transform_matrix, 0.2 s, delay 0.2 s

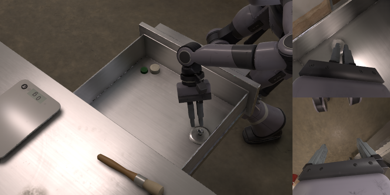R 341 2 863, 0 0 -100, 0 100 0, 94. L 373 525 730, -4 54 -84, 100 -2 -6, 14. Camera 531 1201 1716, -1 -62 -78, -100 8 -5
right matrix: -1.000 0.000 0.000 0.341 0.000 1.000 0.001 0.002 0.000 0.001 -1.000 0.863; gripper: 0.094
left matrix: 0.052 0.998 -0.043 0.373 0.839 -0.020 0.543 0.525 0.541 -0.065 -0.838 0.730; gripper: 0.014

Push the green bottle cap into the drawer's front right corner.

left matrix: 0.054 0.997 -0.046 0.371 0.833 -0.020 0.553 0.528 0.551 -0.069 -0.832 0.730
